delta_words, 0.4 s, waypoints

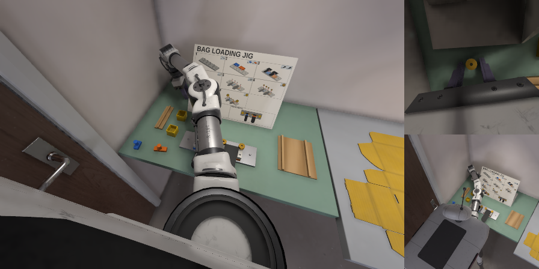R -83 533 668, 30 95 -5, -14 -1 -99, 36. Base. Camera 1371, 0 81 59, 100 0 0

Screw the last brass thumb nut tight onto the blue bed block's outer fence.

R down 1 tipaway 0 close 36 B500500500
